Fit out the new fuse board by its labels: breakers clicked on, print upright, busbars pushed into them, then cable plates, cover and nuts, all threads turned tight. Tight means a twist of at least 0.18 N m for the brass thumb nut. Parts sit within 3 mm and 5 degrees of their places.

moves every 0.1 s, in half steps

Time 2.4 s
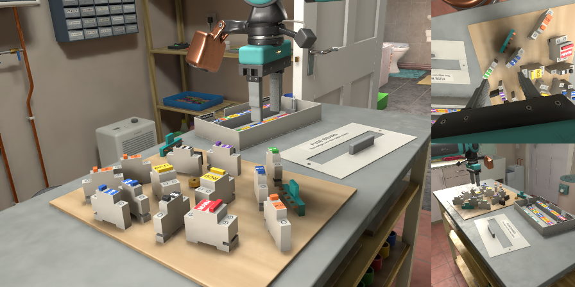C521 R521554421500600501442501418062

R402522426499496502500
R402522426499496502500
R403524427499496502500
R404524425499494502500
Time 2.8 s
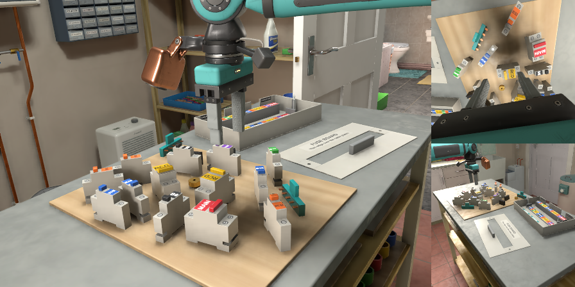C521 R502558407500600501445501417062

R404524425
R406528426500496500500
R407536429500496500500
R422542440
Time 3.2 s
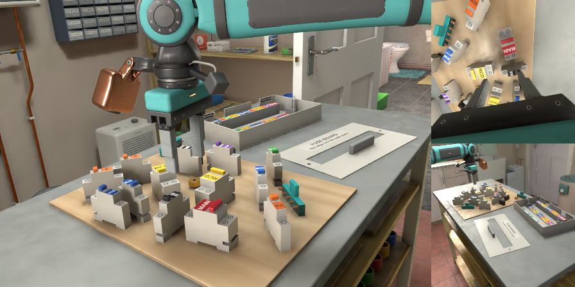C521 R484565394501600501447501415062

R446546458
R472540477499498502500
R490528490
R499514497
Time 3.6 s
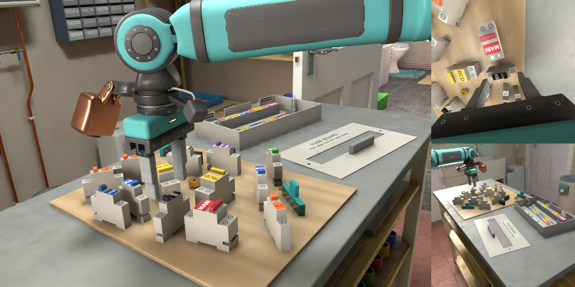C521 R478572390500600501448501415062

hold
hold
R503498499
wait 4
R504494500
hold
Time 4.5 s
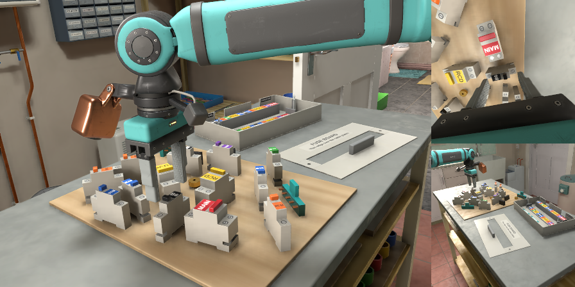C521 R478572390500600501448500415062

hold
R503496502
hold
hold
R504518500
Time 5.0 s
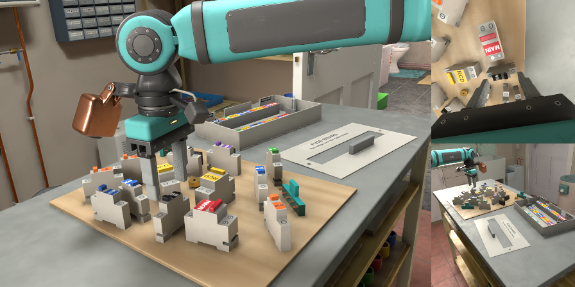C521 R479572390500600500448500415062

R505538503
R505546503498500499500
R503534502
R504518500
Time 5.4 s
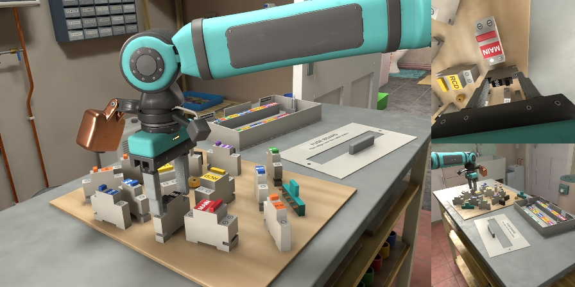C521 R479579390500600500448500415062

hold
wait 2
R502498501
hold
hold
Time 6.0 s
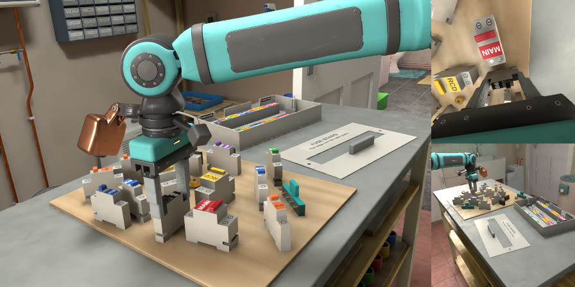C521 R479580390500600500448500415062

R503496499500500500460
R503496499500500500460
R503496499500500500460
R503498499499500502490
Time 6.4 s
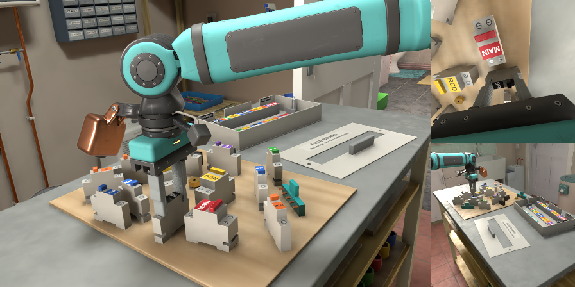C521 R479580390501600500448500415043

R503484499499500502490
R502464501500500500490
R503434502
R502406504
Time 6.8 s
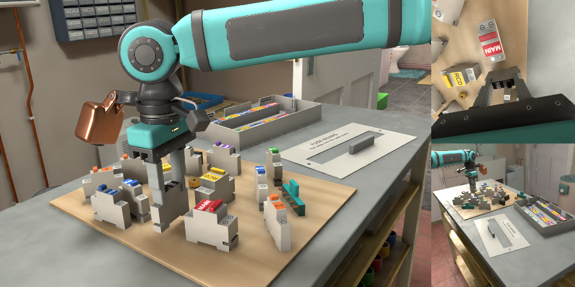C521 R479573390501600500448500415043

R508396523499494502500
R516406557499482502500
R524432592500472500500
R528456612500468500500
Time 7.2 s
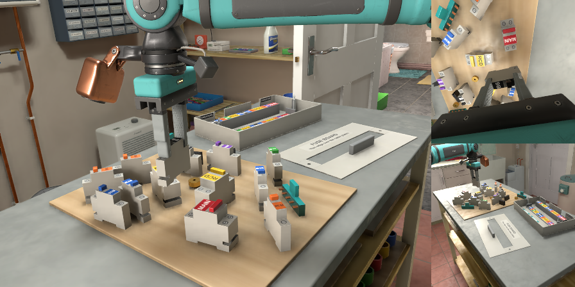C521 R482558402500600499459499409043

R531476621502464501500
R531488623502464501500
R531492623502462501500
R531496623500462500500
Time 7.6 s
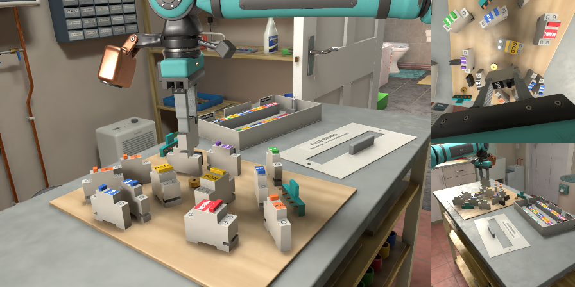C521 R487556424500600500481499402043

R531496623500462500500
R531496623501464498500
R530496625503464499500
R530498625502462501500
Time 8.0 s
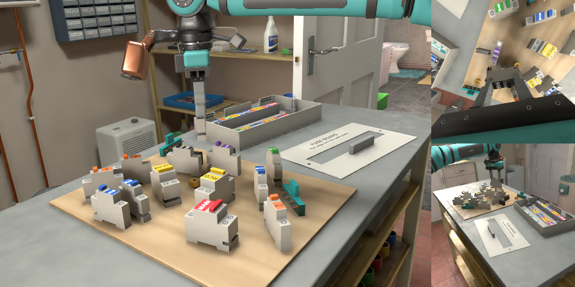C521 R492556447500600500505500400043

R530496625500462500500
R531496623500462500500
R531498623500464500500
R531498623502464501500
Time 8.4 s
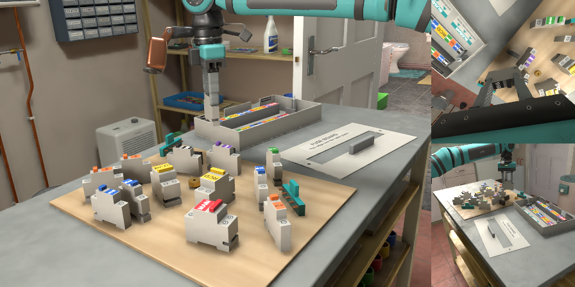C521 R497556470500600499529499404043

R533496624502464501500
R531498623501462498500
R531500623501462498500
R531502623500462500500
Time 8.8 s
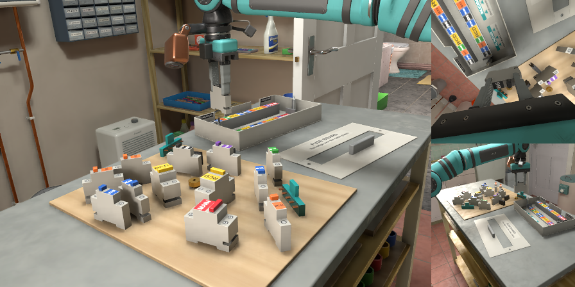C521 R503557493500600500551500414043

R529508611500468500500
R523518586500474500500
R513522554503484499500
R507520525
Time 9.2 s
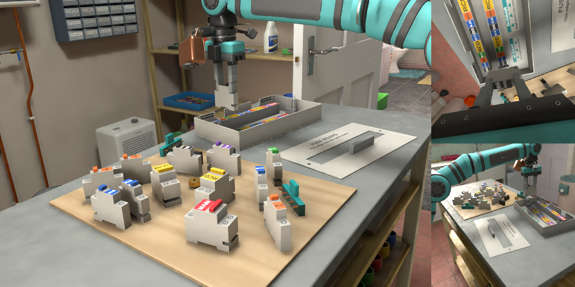C521 R506560508500600500564500423043

R505510507
R503504499
hold
hold
hold
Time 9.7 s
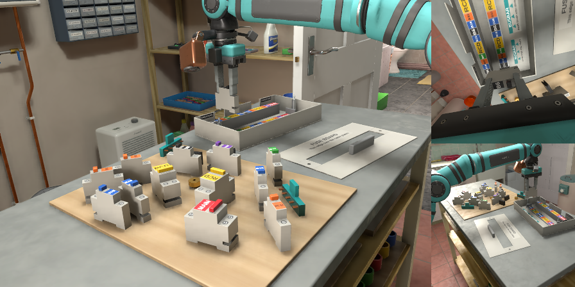C521 R506562508500600500564500423043

hold
hold
hold
R502496497
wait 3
R501518498
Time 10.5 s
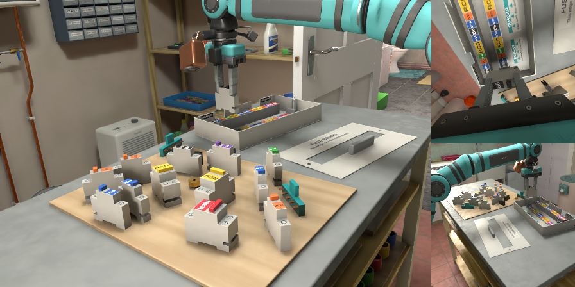C521 R506562508500600500564500423043

R500542496
R500560496
R500562496
R500556496
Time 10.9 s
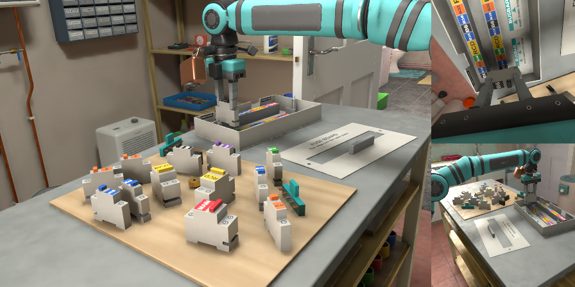C521 R506572507500600500564500423043

R500550496
R499538497
R501532498
R501532498
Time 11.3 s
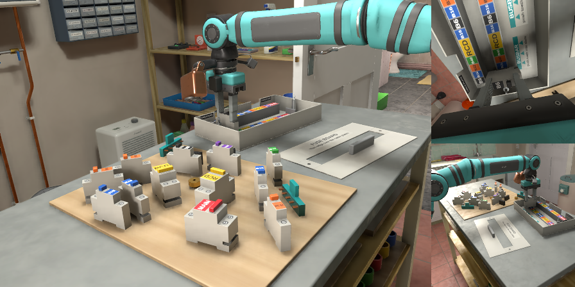C521 R506580507500600500564500423043

R503536499
R500540500
R500544500
R500522500
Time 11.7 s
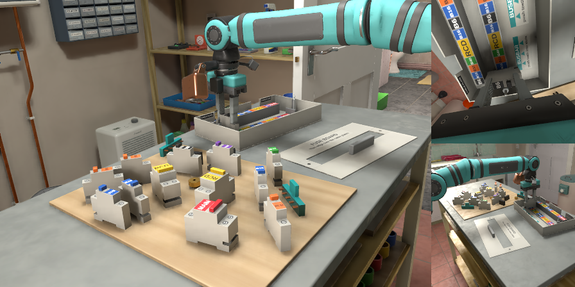C521 R506581507499600501564501423043

R500498500
R503492499
hold
hold
R503492499498500499519
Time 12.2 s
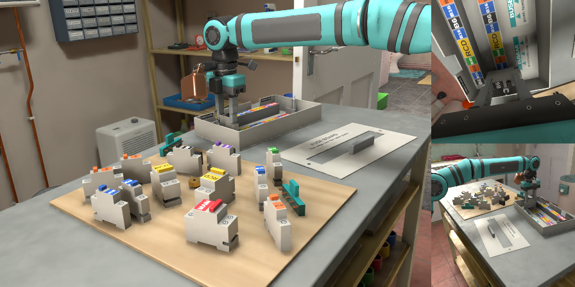C521 R506581507500600501564501423043

hold
hold
hold
R501494498
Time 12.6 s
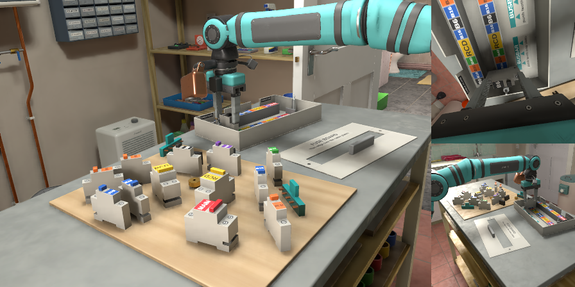C521 R506580507500600500564500423062

R501474498
R499454493
R486442467
R473444434500498500500
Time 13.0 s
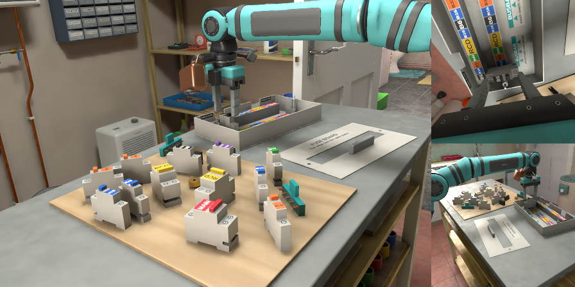C521 R505574505500600500564500423062

R458458403
R453472388
R450484382500498500500
R448492381
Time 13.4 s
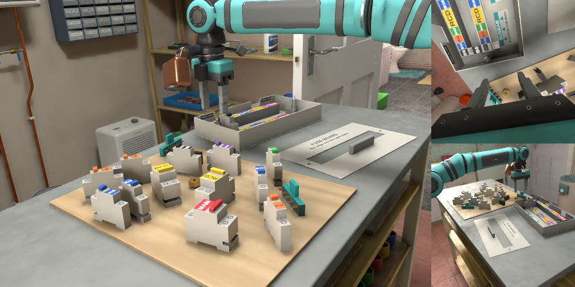C521 R496568486501600500564500424062

R448498381499498502500
R447498383499498502500
R450496382
R450496382499498502500
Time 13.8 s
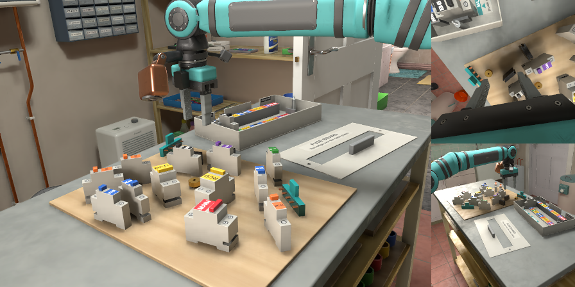C521 R486568465500600500565500424062

R450496382
R450496382499498502500
R450496382
R450496382500498500500
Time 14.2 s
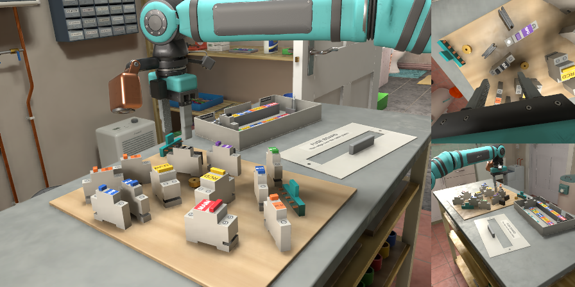C521 R476568443500600500566500425062

R450496382498498499500
R450498382
R449500384499498502500
R449500386499496502500
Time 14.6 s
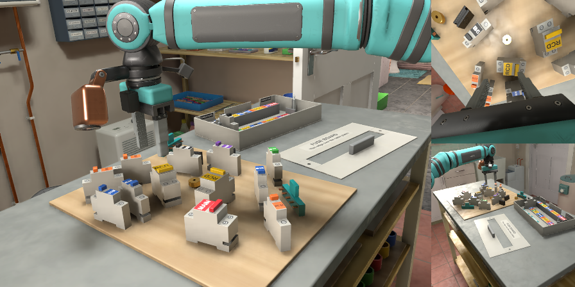C521 R466568421500600500567500426062

R460504404
R471512429
R485516462
R494512485
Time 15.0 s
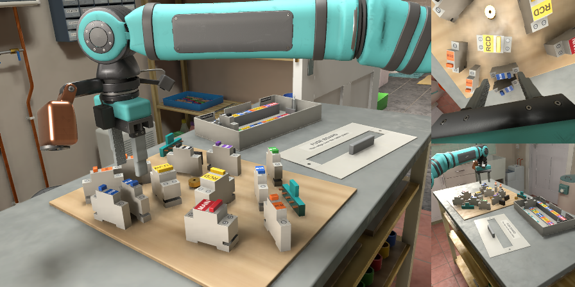C521 R460570407500600500568500427062

R501506498
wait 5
R504496500
hold
hold
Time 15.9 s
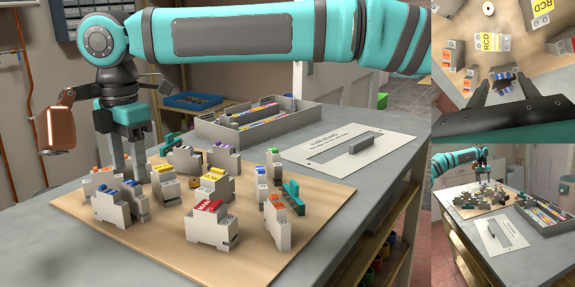C521 R460572407500600500568500427062

R506520501
R506540501
R506548501
R504536500
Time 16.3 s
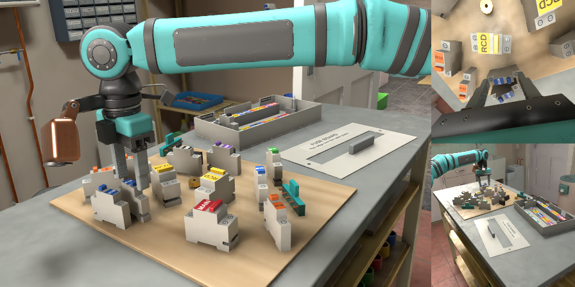C521 R460577407500600500568500427062

R503518499
hold
R503498499
hold
hold
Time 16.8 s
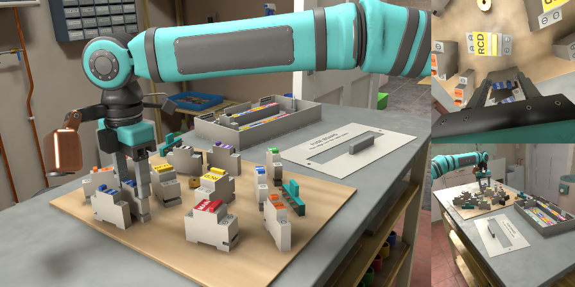C521 R460580407500600500568500427062

R502496501500500500460
R502496501500500500460
R502496501500500500460
R504498500500500500490
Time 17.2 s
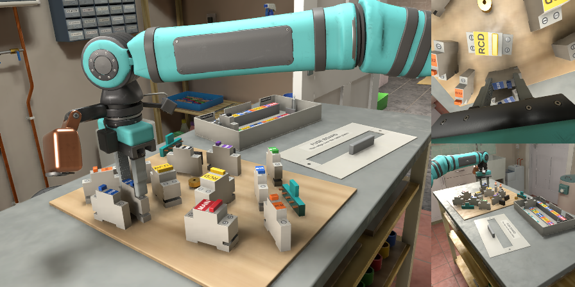C521 R460580407500600500568500427043

R504484500500500500490
R503462499500500500490
R503430502
R504402505
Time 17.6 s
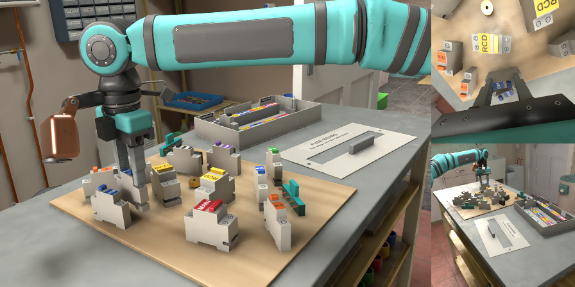C521 R460573407500600500568500427043

R515394527
R531408559
R546434593500502500500
R556458612
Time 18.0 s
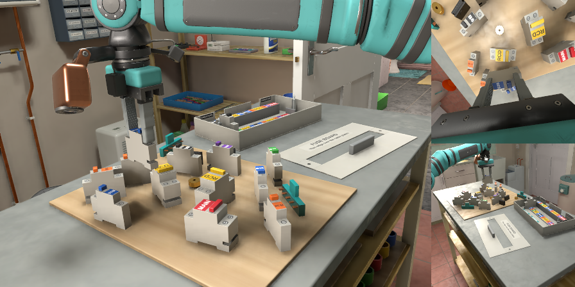C521 R466558418500600499568500426043

R559476619
R559488619502502501500
R561494620
R561498620500502500500
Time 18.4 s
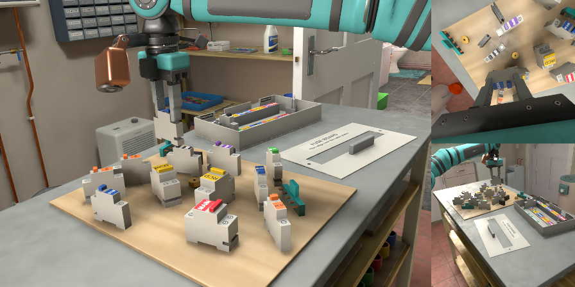C521 R476556440500600500567500426043

R560498621500502500500
R558496620
R561496620503502499500
R561496620
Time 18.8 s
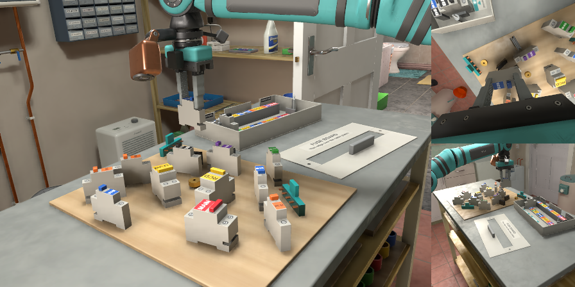C521 R487556462500600500566500425043

R561496620501502498500
R560496621500502500500
R560498621
R560498621500502500500
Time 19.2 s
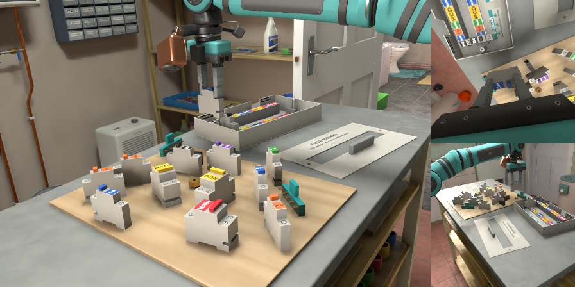C521 R498556485500600499565500424043

R561498620
R558502620500504500500
R553508606
R542516584503502499500
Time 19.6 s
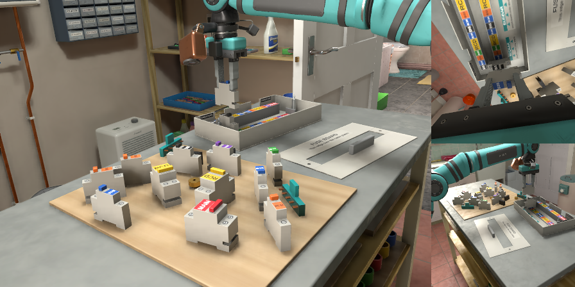C521 R508558506500600499564499423043

R528520552
R514520524
R506514506
hold
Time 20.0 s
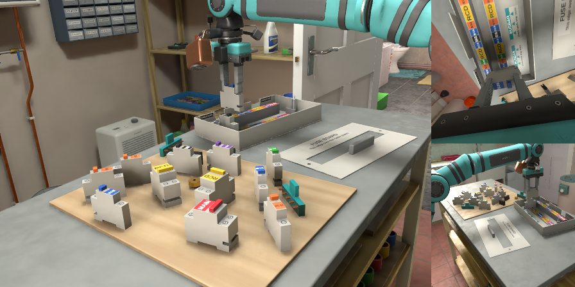C521 R510561511500600500564500423043

hold
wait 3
R499496497
hold
R499498497
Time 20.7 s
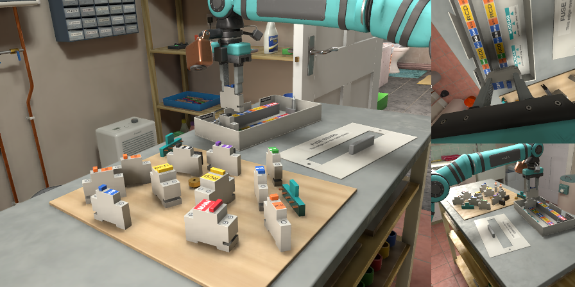C521 R510561510500600500564500423043

hold
hold
hold
R503518499499500502500
R501540498
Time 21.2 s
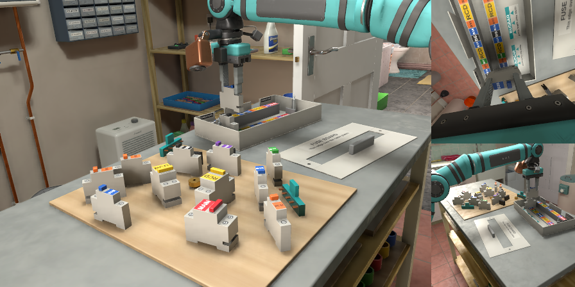C521 R510562510500600500564500423043

R501558498
R501560498
R500556496
R500550496
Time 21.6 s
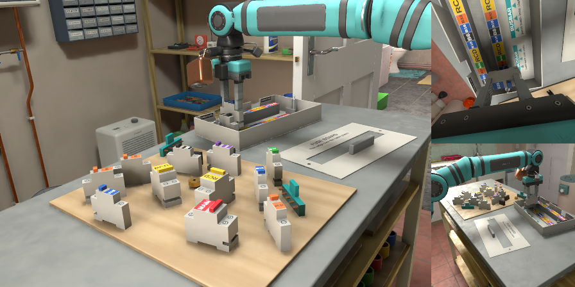C521 R510574510500600500564500423043

R500538496
R501530498
R501530498
R501536498
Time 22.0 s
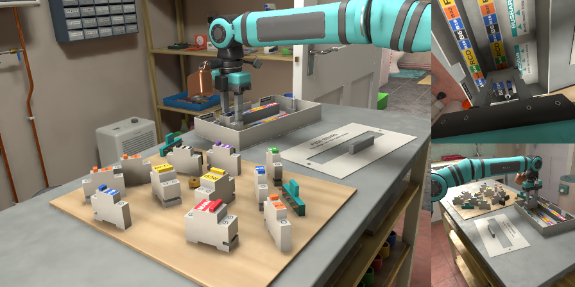C521 R509580510500600500564500423043

R501540498
R500544500
R500522500
R500498500
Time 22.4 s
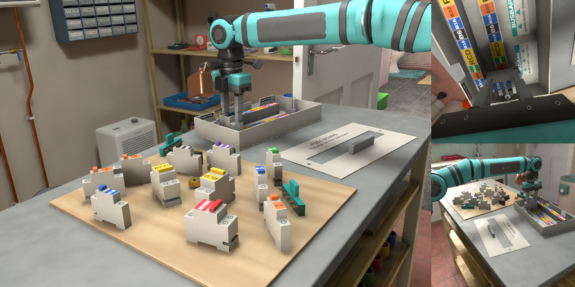C521 R509581510499600500564501423043

R503492499
hold
R503492499
hold
hold
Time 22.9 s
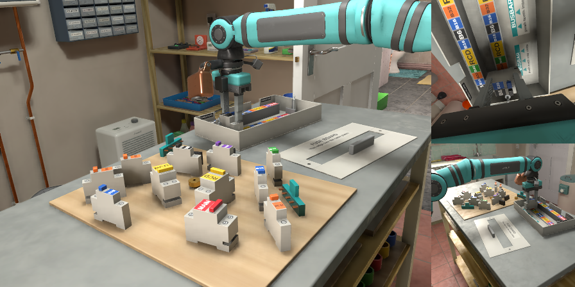C521 R509581510499600500564501423043

R503492499498500499519
hold
hold
hold
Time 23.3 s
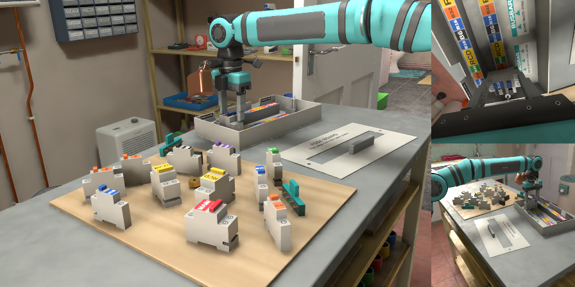C521 R509580510500600499564500423062

R501486498
R501466498
R504448481500502500500
R507440451500506500500
